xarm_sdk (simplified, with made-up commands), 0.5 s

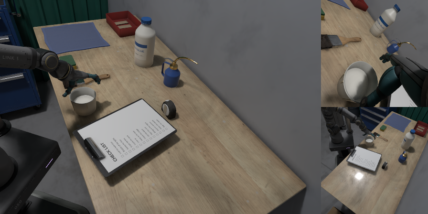R 183 369 106, 0 0 -100, 50 86 0, 81, tips 13 -31 89, 18 110 90, 4 111 91. Camera 608 -216 717, -12 70 -70, 96 27 11
arm.set_servo_cartesian([183.5, 369.3, 106.1, 180.0, -0.2, 149.7])
arm.set_gripper_position(850)
arm.move_thumb(12.8, -30.7, 89.4)
arm.move_index(17.9, 109.5, 90.0)
arm.move_middle(3.5, 110.8, 90.6)

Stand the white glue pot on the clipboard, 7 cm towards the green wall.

arm.set_servo_cartesian([180.9, 369.2, 84.0, 180.0, -0.2, 149.7])
arm.move_thumb(12.4, -31.0, 89.4)
arm.move_index(18.0, 109.3, 89.8)
arm.move_middle(3.0, 110.5, 91.0)
